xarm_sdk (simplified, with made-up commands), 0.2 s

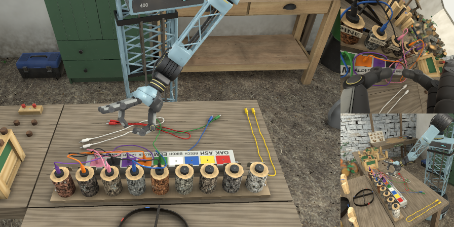R 654 -236 967, 48 -70 -53, -31 -70 64, 22, tips 0 -24 158, 30 121 160, 0 22 160, -30 122 160. Camera 1418 -291 1751, -70 19 -69, 28 96 -1
arm.set_servo_cartesian([654.0, -236.2, 967.2, 129.6, -34.0, 9.9])
arm.set_gripper_position(123)
arm.move_thumb(0.0, -23.5, 158.1)
arm.move_index(30.3, 121.4, 160.0)
arm.move_middle(0.0, 21.8, 160.3)
arm.move_ring(-30.3, 121.8, 159.6)

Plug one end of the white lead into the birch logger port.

arm.set_servo_cartesian([627.5, -268.7, 967.9, 134.0, -21.6, 14.4])
arm.move_thumb(0.0, -24.2, 158.5)
arm.move_index(30.3, 124.7, 156.7)
arm.move_middle(0.0, 21.7, 160.3)
arm.move_ring(-30.3, 125.9, 155.6)
